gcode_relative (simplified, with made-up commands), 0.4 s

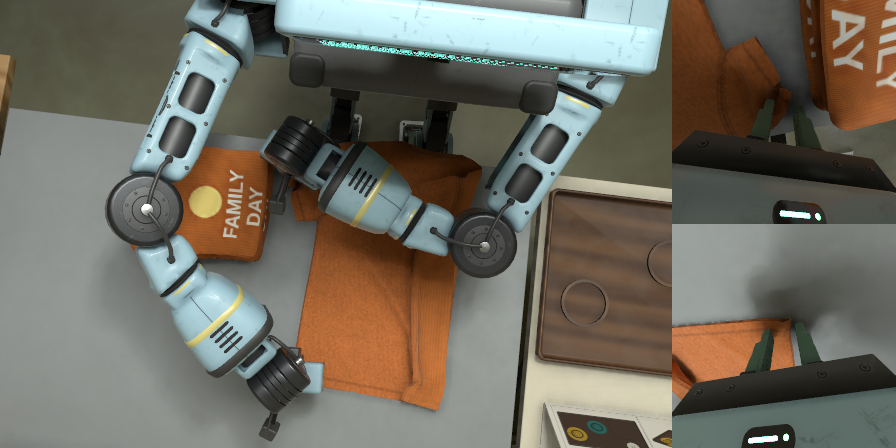R 610 -131 821, 4 7 -100, 6 -100 -7, 31. L 257 -176 829, -1 -5 -100, -43 -90 5, 28. Base. Camera 476 -81 2002, -11 -1 -99, -12 99 0

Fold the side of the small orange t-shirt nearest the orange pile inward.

T1 G91 G1 X0.0 Y0.1 Z-3.4
T2 G91 G1 X-0.2 Y-0.9 Z-3.3
